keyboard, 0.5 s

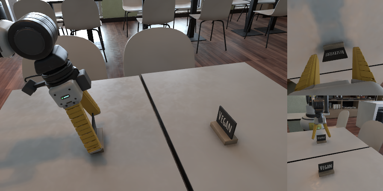R -128 359 390, 28 96 5, -20 0 98, 111. Camera 1149, -1 55 84, 100 2 0

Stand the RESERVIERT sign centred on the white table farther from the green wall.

> x44
